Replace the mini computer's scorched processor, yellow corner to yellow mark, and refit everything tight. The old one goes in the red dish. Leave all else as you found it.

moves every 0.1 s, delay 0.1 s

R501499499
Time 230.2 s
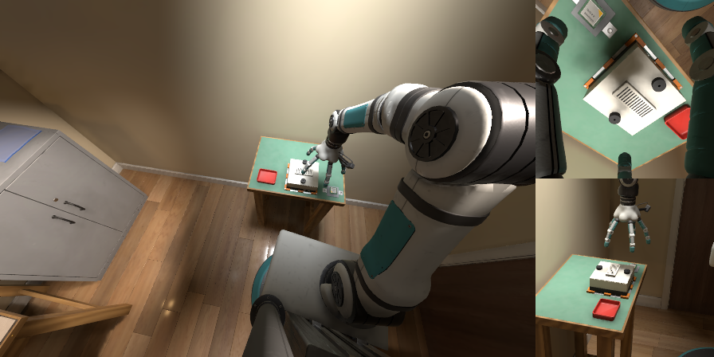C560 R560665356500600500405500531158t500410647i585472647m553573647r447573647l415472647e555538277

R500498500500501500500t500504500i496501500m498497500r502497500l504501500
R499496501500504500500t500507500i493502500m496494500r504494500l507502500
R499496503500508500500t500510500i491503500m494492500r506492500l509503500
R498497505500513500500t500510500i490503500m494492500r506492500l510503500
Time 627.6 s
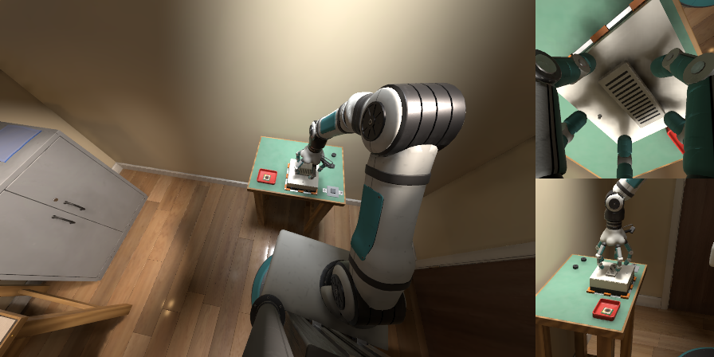C560 R550685368500600500401500517091t500445647i549484646m531542646r469543647l452484646e552550297

R540506530500490500500t500511500i489504500m493490500r507490500l511503500
R541508531500489500500t500512500i489504500m493490500r507490500l511504500
R541508531501489500500t500512500i489504500m493491500r507490500l511504500
R541508531501489500500t500511500i489503500m493491500r507490500l511504500
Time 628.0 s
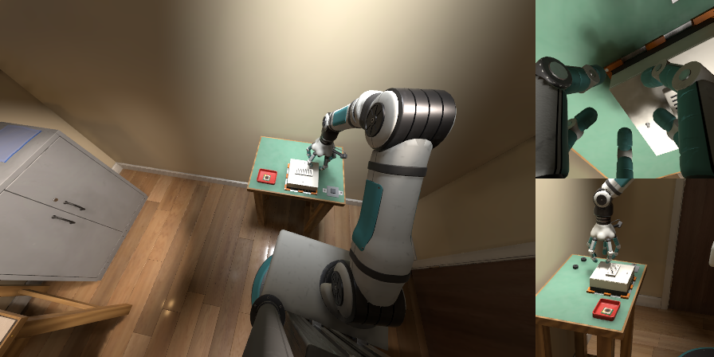C560 R565688381499600500400499503064t500459647i536488647m523531647r477532647l464488647e559557304

R541507531501489499500t500511500i495501500m497496500r503496500l505502500
R540508531500489499500t500505500i496501500m497496500r503496500l504501500
R539508531500489499500t500501499m499498499r501498499
R538509529501490500500t500505497i490503496m494492496r506491496l510503496
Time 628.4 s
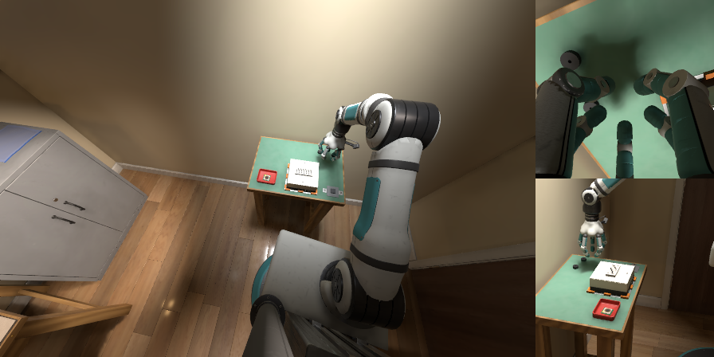C560 R582691395500600500401499486043t500472647i527491647m517524647r482524647l473491647e567569313

R529510522501494500500t500502500i499501500m500499500r501499500l501500500
R518511513501497500500t500503499i496502498m498497499r502497499l504501498
R508506505t500508497i489504495m494491496r507491495l511504495
Rt500499501i503499501m501501501r499501501l497499501
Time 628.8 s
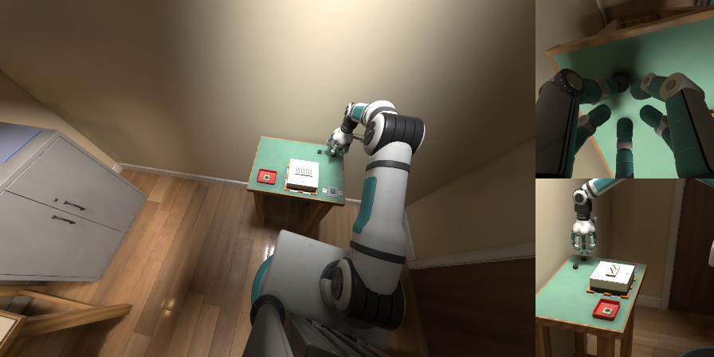C560 R594696404499600499403499476035t500474646i523493645m515520645r485520646l477493645e573582318

Rt500501500i498500500m499498500r502498500l502501500
Rt500495503i508497504m504506504r496506504l492497504
R501501499m503504502
R501506499
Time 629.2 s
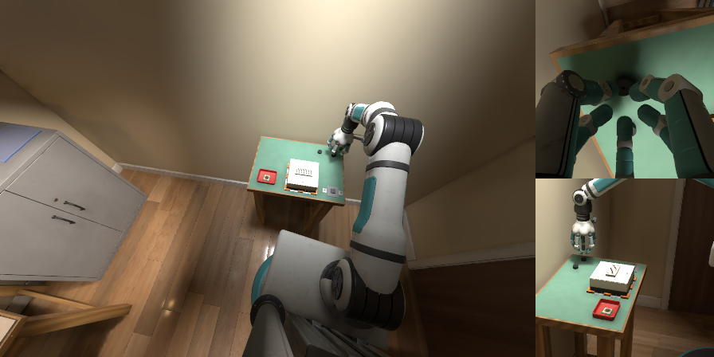C560 R595697405500600500403500476030t500476645i521493645m513518645r487518645l479493645e573583319

R501513499
R500518499500500499500r499501500
R501519499
R500516499
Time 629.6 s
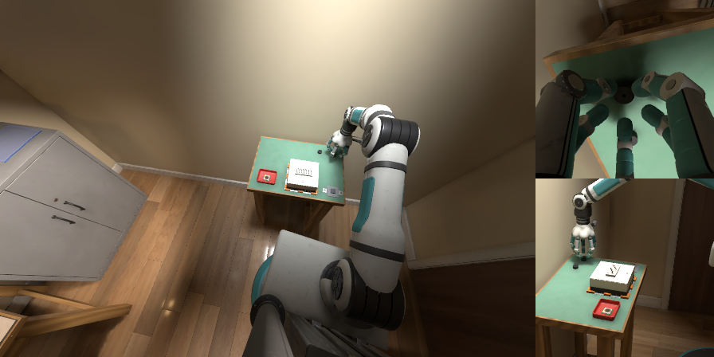C560 R595702405500600500403500476037t500473647i525492647m516522647r485521647l475492647e573586320

R501511499t500502500i498501500m499498500r501498500l502501500
R501506499t500506500i495502500m497496500r504495500l505502500
Rt500509500i492503500m495493500r506493500l509503500
Rt500506500i495502500m493491500r503496500l505502500
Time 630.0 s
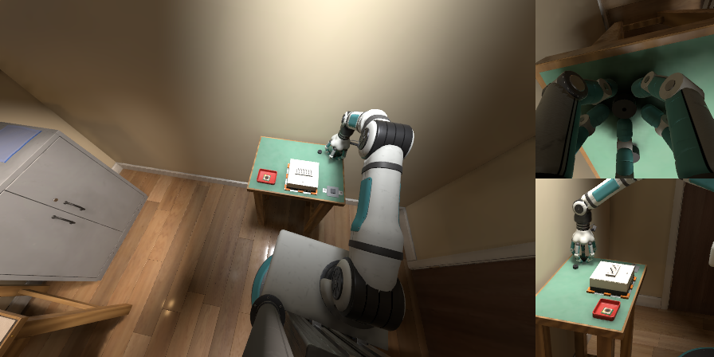C560 R595707405500600500403500476036t500474647i524492647m516521647r485521647l476492647e574590321

Rt500506500i494502500m496495500r503495500l506502500
Rt500501499i497501499r501498499l503501499
Rt500505498i494502497m497496497r504494497l506502497
Rt500508496i490503494m494492494r507491494l510503494
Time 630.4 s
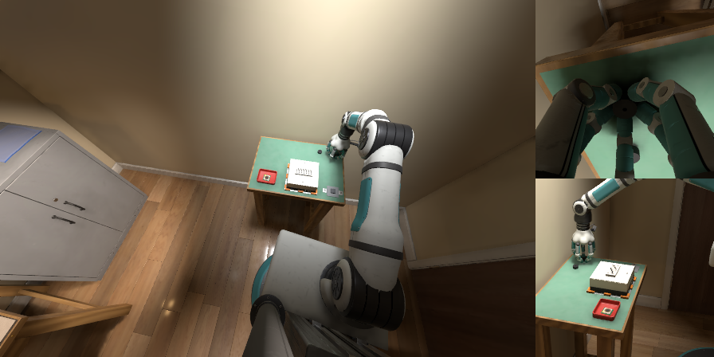C560 R595707405500600500403500476022t500481648i518494648m511515648r488516648l482494648e574590321

R500499499t500510495i488504493m492489492r508489492l513504492
R500498499t500509495m493490493r508489493l512504493
R500494499
R500488498i488503494r507490494
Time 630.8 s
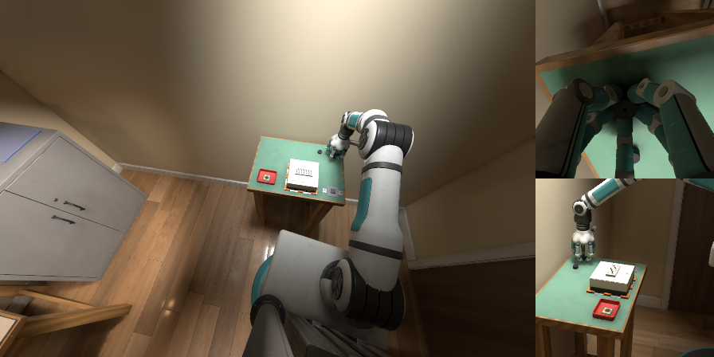C560 R595707405500600500403500476020t500483647i517495646m511514646r489515646l484494646e574590321

R496479494500498500500
R490472488500494500500
R479470478500486500500
R470474468500478500500
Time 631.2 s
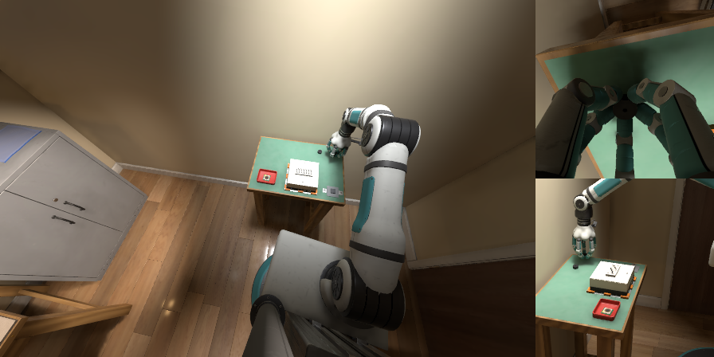C560 R593700403501600500404501472020t500483646i517495647m511514646r489515646l484494646e572582318

R463480462500474500500
R461485460499473500500
R461489460499473500500
R461490460499473501500
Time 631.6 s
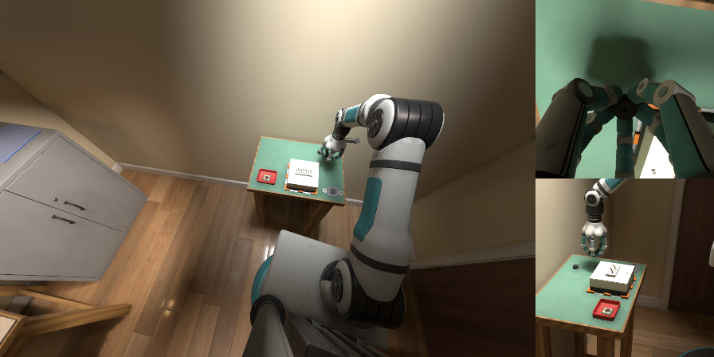C560 R578691388501600500419501441020t500483646i517495647m511514646r489515646l484494646e565564309

R461490459500472501500
R461490459500472500500
R461490459499473500500
R461491460499474501500i488502494r508490494
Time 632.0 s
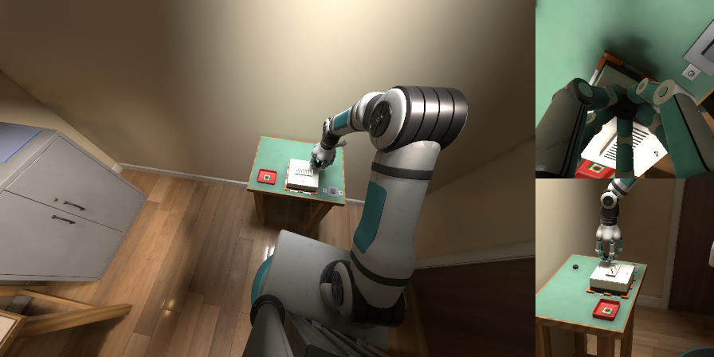C560 R561687371501600501450501413020t500483646i517495647m511514646r489515646l484494646e557552299

R463495461499477501500
R467499465500482500500
R477506476500490500500
R489512488
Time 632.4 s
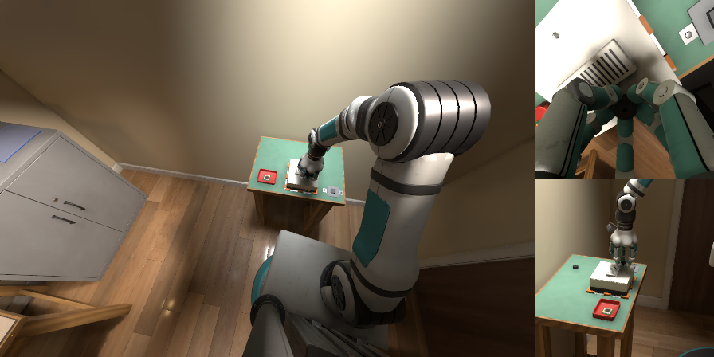C560 R546685356501600501482501402020t500482646i517494647m511514646r490515646l484495646e550545289

R497510495499500501500
hold
hold
R501498499
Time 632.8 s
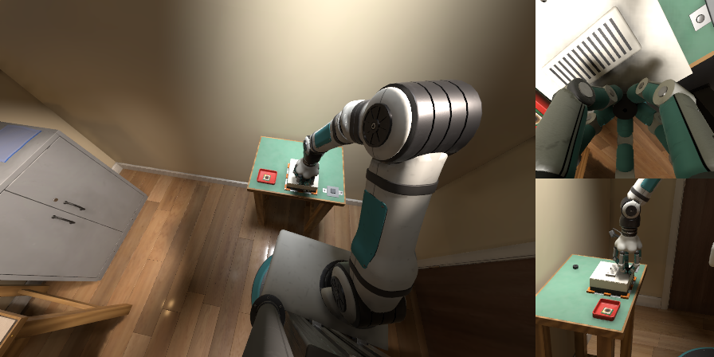C560 R543689352501600500485500401020t500482646i517494647m511514646r490515646l484495646e549545290

hold
R501501499
R501503498
R501504498
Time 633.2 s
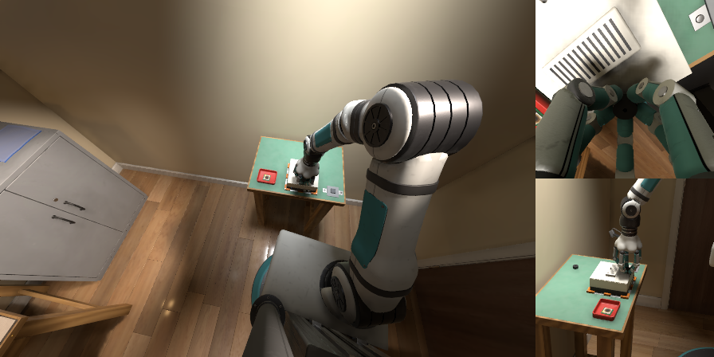C560 R543689352500600500484500401020t500482646i517494647m511514646r490515646l484495646e549545291

R501504499
hold
hold
R500500499500511501500
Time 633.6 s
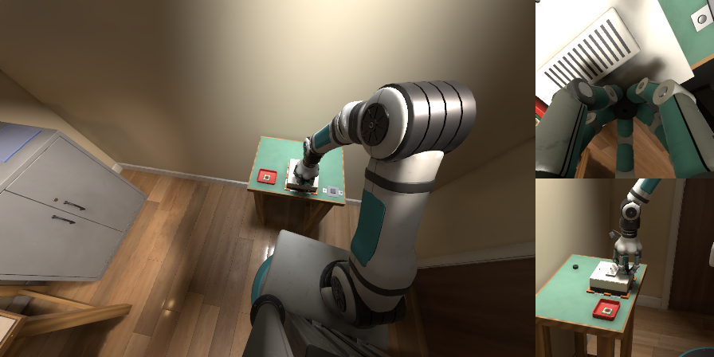C560 R543691352500600500484500401020t500482646i517494647m511514646r490515646l484495646e549546292

R500500499500524501500
R500500499500538500500i487503493m492492494r506490494l510503495
R500500499500548500500
R500499500500553500500
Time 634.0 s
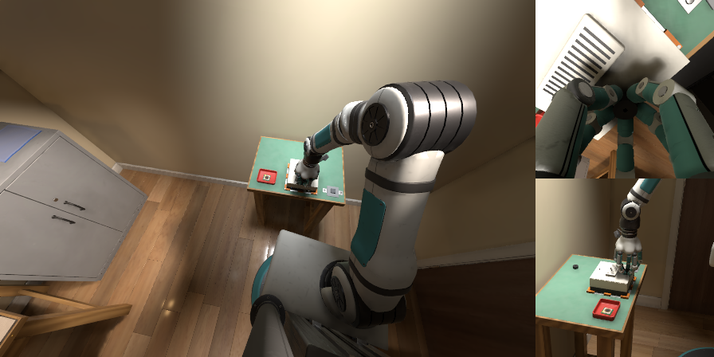C560 R543691352500600500454500411020t500482646i517494647m511514646r490515646l484495646e549546292

R500499500500554500500
R500500500501554500500
R501500500501554500500
R501499500500554500500
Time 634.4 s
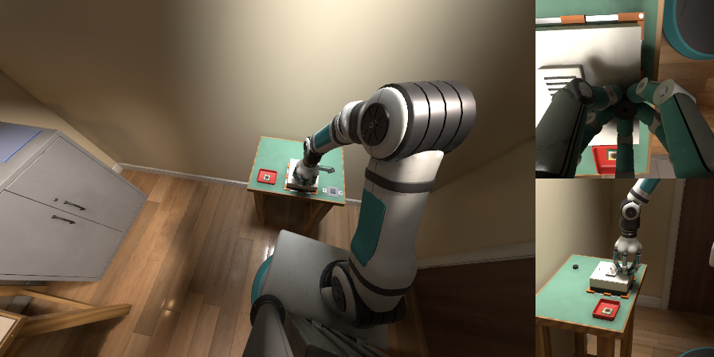C560 R543691352500600500409500460020t500482646i517494646m511514646r490515646l484495646e549546292

R501499500500554501500
R501500500500554501500
R501499500500554500500
R501499500500554500500
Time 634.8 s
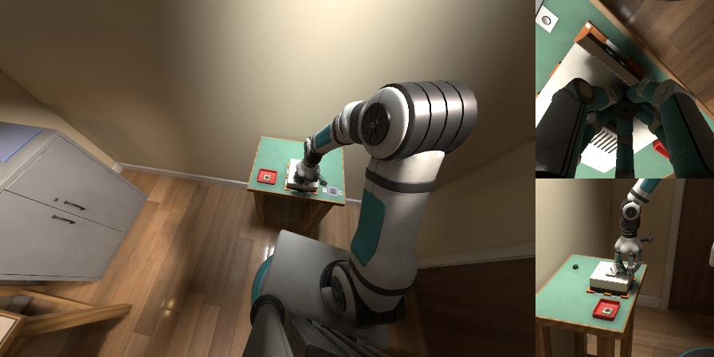C560 R543691352500600500411500545020t500482646i517494646m511514646r490515646l484495646e549546292

R501499500501554500500
R502499500501554500500
R502499500500554500500
R502499500500554500500
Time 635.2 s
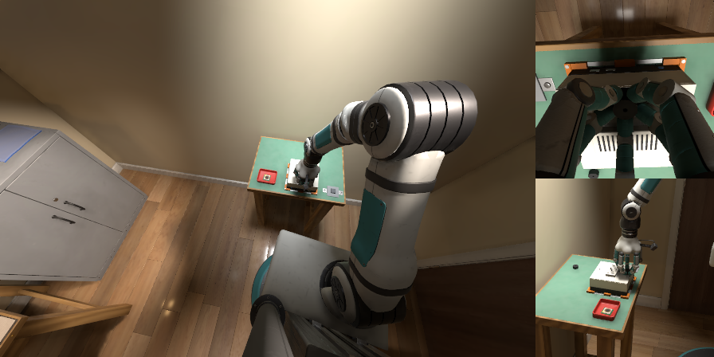C560 R543691352500600500469500595020t500482646i517494646m511514646r490515646l484495646e549546292

R502499500500554500500
R501499499501554500500
R501499499501554500500
R502499499500554500500
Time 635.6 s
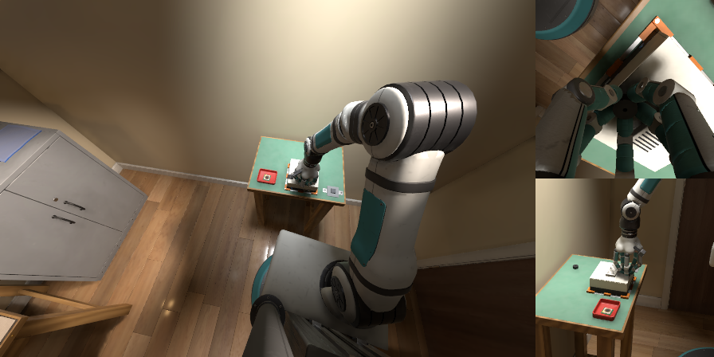C560 R543691352500600500546500589020t500482646i517494647m511514646r490514646l484494646e549546292

R502499499500554501500
R501499499500554500500
R501499499500554500500
R501499499500554500500
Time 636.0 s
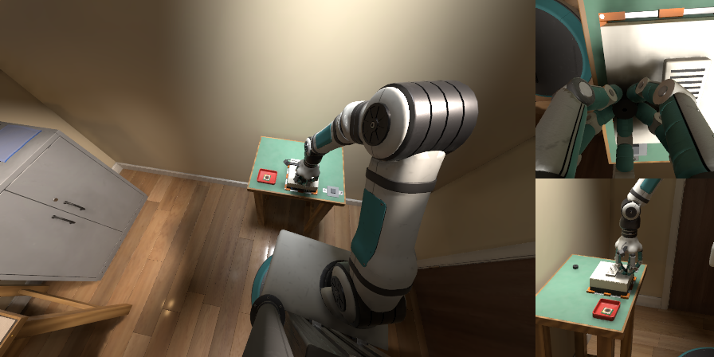C560 R543691352500600500595500530020t500482647i517494646m511514646r490514646l484494646e549546292

R501499498501554500500
R501499498500554500500t500508496i489504494m493494496r506492495l509503495
R501499499500553500500t500503498i495502498m497497498r502497498l504501498
R500499499500553500500t500499500i500499500m501500500r500501500l499500500
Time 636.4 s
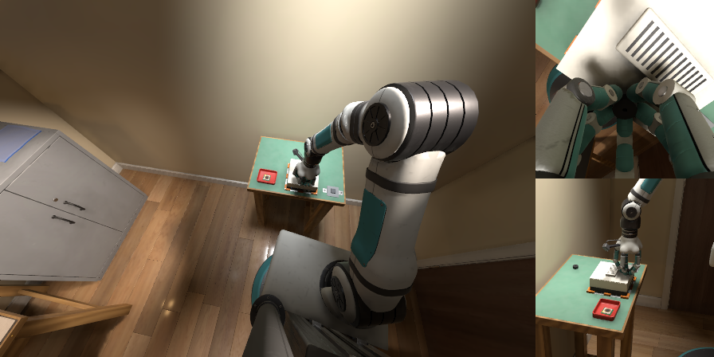C560 R543691352499600500588501453020t500482647i517494646m511514646r490514646l483494646e549546291

R500499498500546500500i501499500m501500500
R500499498500536500500t500499500m501501500r500500499
R500499499500522500500t500499500i501500500r499500500l499500500
Rt500498500i502500500m501502500r498502500l498499500
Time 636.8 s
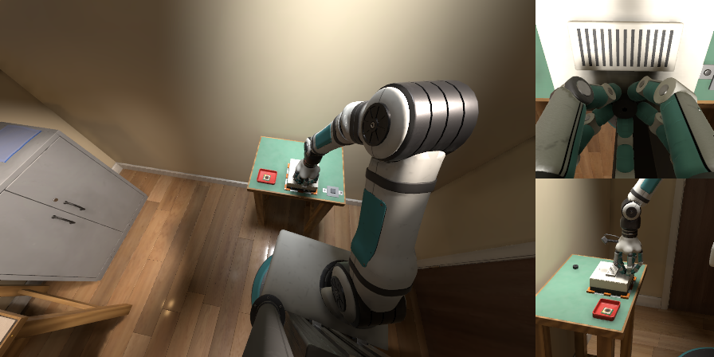C560 R543691352499600500540500409023t500480647i519493647m512515647r489516647l482494647e549546291

Rt500496500i504499500m502504500r497503500l496498500
R501499499500500500500r498503500
Rm501502500l497499500
R501499499500492500500i501500500
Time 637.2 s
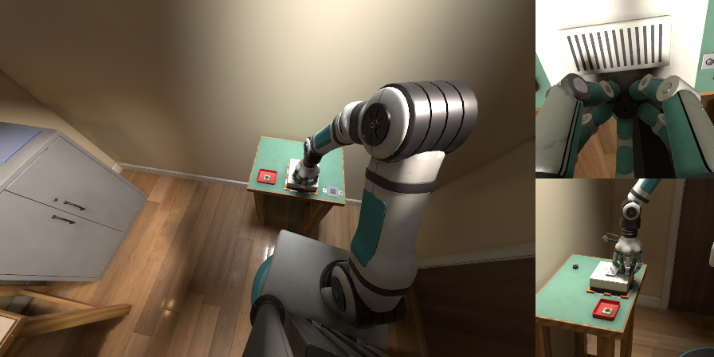C560 R543691352500600500533500406030t500477647i522492647m514518646r487518646l479493647e549546291

R501499499500480500500
R501498498500466500500
R501498498501455500500m500501500
R501498499501449500500
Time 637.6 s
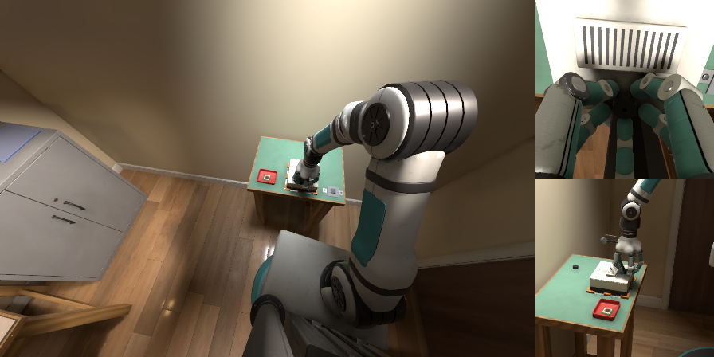C560 R543691352500600500551500414032t500476647i523492647m514519646r486519646l478492647e549546291

R501498499500447500500
R501499499500446500500
R501499499500446500500
R501499499500446500500
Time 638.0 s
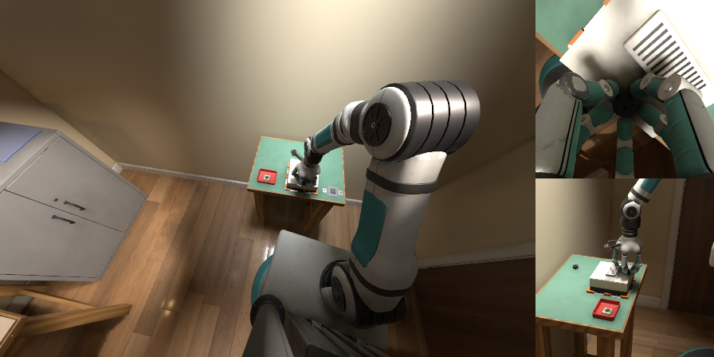C560 R543690352500600500598500481032t500476647i523492647m514520646r486519646l477492647e549546291

R500499499500446500500
R500499499500447500500
R500499499501447500500
R501499499501446500500
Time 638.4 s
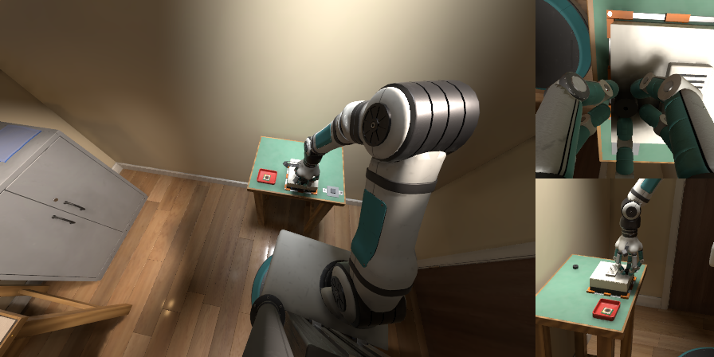C560 R543690352500600500588500548032t500476647i523492647m514520646r486519646l477492647e549546291

R501499499500446500500
R501499499500447500500
R500499499500447500500
R500499498500446500500
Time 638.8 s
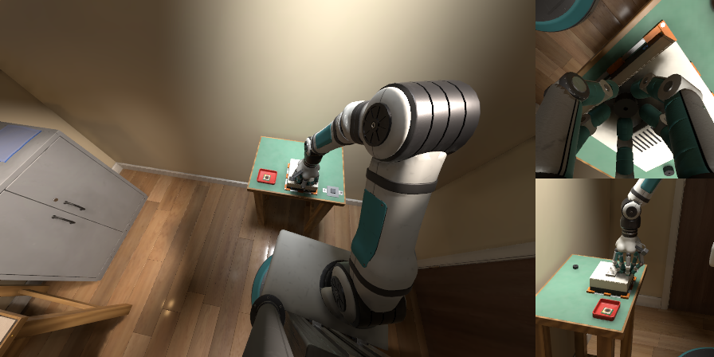C560 R543690352500600500518500598032t500476647i523492647m514520646r486519646l477492647e549546291

R501499498500446500500
R501499499500447500500
R501499499501447500500
R500499499501446500500
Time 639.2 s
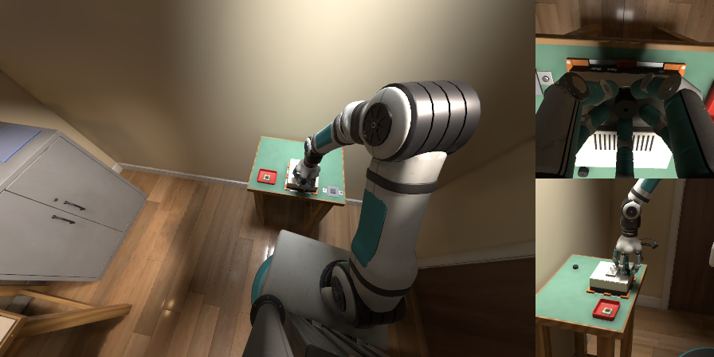C560 R543690352500600500451500587032t500476647i523492647m514520646r486519646l477492647e549546291

R500499499500446499500
R500499499500446499500
R501499499500447500500
R501499499500447500500
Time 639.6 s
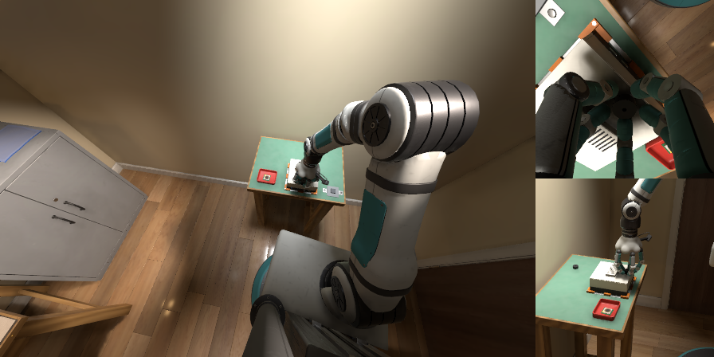C560 R543690352500600500404500527032t500476647i523492647m514520646r486519646l477492647e549546291

R501499499500447500500
R500499499500446500500
R500499499501446500500
R500499499501446500500
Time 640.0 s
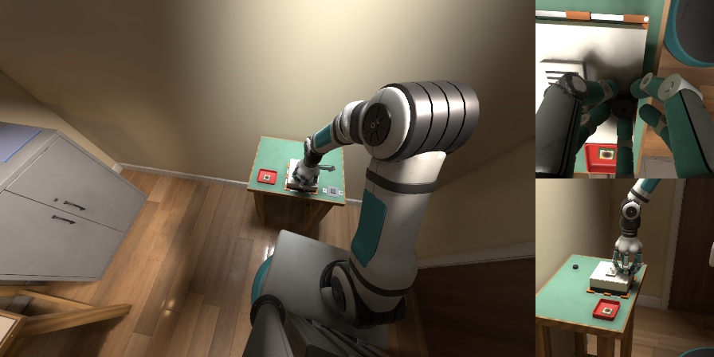C560 R543690352500600500418500443032t500476647i523492647m514520646r486519646l477492647e549546291

R501499499500451500500t500504500i497501500m498498500r502498500l503501500
R501499499500461500500t500506500i495502500m497496500r503496500l505502500
R501499499500474500500i495502500
R501499498500488500500t500506500i494502500m497496500r503496500l505502500
